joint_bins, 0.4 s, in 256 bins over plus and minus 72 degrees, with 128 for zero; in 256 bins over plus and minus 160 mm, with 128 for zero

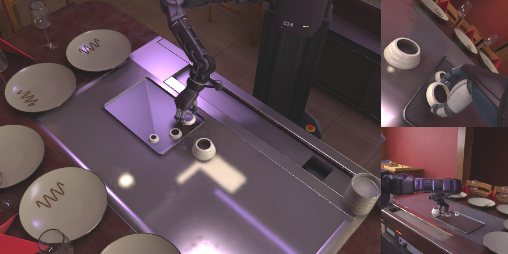R joints 90 67 -117 114 37 -64 97, 478 -317 45, 0 0 -100, 87 -50 0, 46, tips 13 9 105, 20 69 105, 5 67 105, -8 34 51, -18 33 46. Torso joints 599. Base. Camera 1486 -41 1233, -62 -16 -77, -25 97 0

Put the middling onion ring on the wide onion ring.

131 104 133 109 141 124 128 98 128 128 128 128 128 128 128 128 128 128 128 127 128 128 127 128 128 128 128
